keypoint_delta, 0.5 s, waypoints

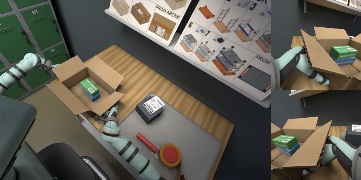R -86 724 364, -60 62 51, 65 0 76, 81, tips 13 -10 103, 20 78 107, 3 89 106. L -337 724 576, 60 62 -50, -64 0 -77, 81, tips 13 10 103, 21 -84 106, 3 -90 105. Base. Camera 793, 9 82 57, 99 -11 0

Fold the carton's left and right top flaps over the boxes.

R534445491512520488512521488t500500500i498511497m500500500 L485446531487518512487517512t499500500i497495498m500500500 B500500500
